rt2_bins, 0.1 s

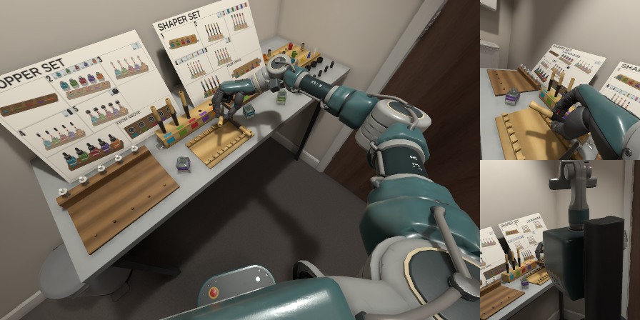R 594 -78 95, -19 53 -83, 40 81 43, 12, tips 15 28 124, 24 55 126, 6 55 126, -10 41 59, -21 41 54. Base. Camera 123 -22 532, 53 -14 -83, -25 -97 0

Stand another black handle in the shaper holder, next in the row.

0 130 130 131 136 134 117 255 128 128 128 128 128 128 128 128 128 128 128 128 128 128 128 128 128 128
